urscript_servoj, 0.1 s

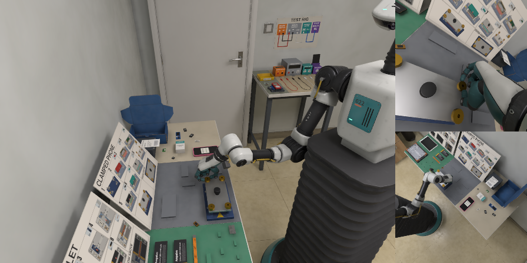R joints 11 5 97 -13 -77 31, 493 -309 52, 0 1 -100, 86 -51 -1, 8, tips 3 30 106, 20 64 109, 6 44 64, -10 41 57, -21 40 52. Torso joints 440. Base. Camera 829 425 839, -32 -78 -54, -91 41 -4
servoj([0.1936, 0.0907, 1.7012, -0.2259, -1.3371, 0.5371])
rq_move(233)
set_thumb([0.003, 0.030, 0.106])
set_index([0.020, 0.064, 0.109])
set_middle([0.006, 0.044, 0.064])
set_ring([-0.010, 0.041, 0.057])
set_little([-0.021, 0.040, 0.052])
set_torso([0.440])
set_base([0.000, 0.000, 0.0000])

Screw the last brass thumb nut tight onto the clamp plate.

servoj([0.2014, 0.0584, 1.6763, -0.3267, -1.3560, 0.6484])
rq_move(255)
set_thumb([0.023, 0.054, 0.091])
set_index([0.022, 0.040, 0.092])
set_middle([0.006, 0.045, 0.063])
set_ring([-0.011, 0.042, 0.057])
set_little([-0.021, 0.041, 0.051])
set_base([0.000, 0.000, -0.0001])
